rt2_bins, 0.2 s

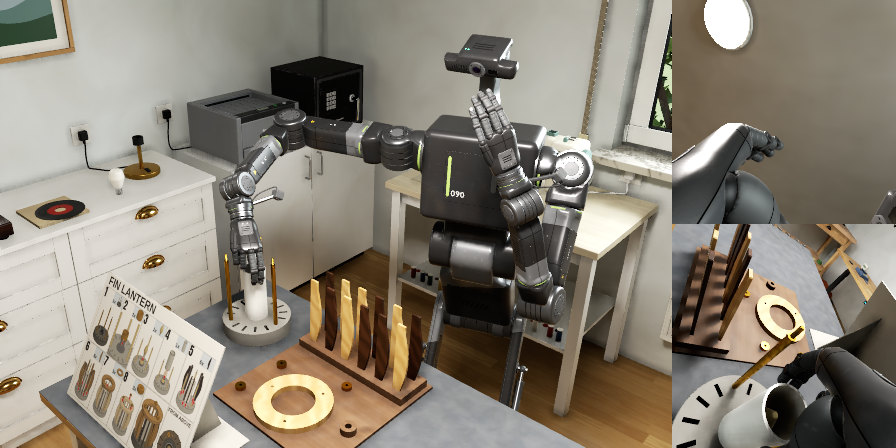R 363 -486 1009, 0 0 -100, 78 63 0, 66, tips 15 6 124, 24 87 125, 6 87 125, -10 39 62, -22 39 56. L 220 38 1453, -58 -62 53, -64 -4 -76, 96, tips 15 12 123, 21 -106 124, 4 -106 125, -13 -107 122, -28 -104 102. Base. Camera 1668 295 1885, -83 -35 -44, -39 92 0

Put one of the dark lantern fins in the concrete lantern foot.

0 128 128 128 128 128 128 78 128 128 128 128 128 128 128 128 128 128 128 129 129 127 128 128 128 128 128 128 128 0 128 128 128 128 128 128 128 128 128 128 128 128 128 128 128 128 128 128
